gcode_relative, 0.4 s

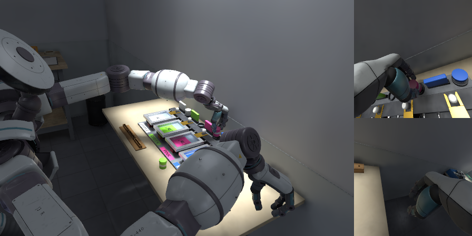R 724 -615 1035, 0 0 -100, 72 -70 0, 26, tips 21 35 153, 34 81 154, 9 81 154. L 966 -87 979, 0 0 -100, -97 -23 0, 28, tips 22 -32 153, 30 -80 154, 5 -80 155. Base. Camera 189 -933 1616, 47 75 -46, 86 -51 4

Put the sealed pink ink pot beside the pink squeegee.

T1 G91 G1 X0.0 Y0.0 Z0.0 A0.0 B0.0 C0.0 S26.1
T2 G91 G1 X2.3 Y-0.7 Z-5.5 A0.0 B0.0 C0.0 S13.9
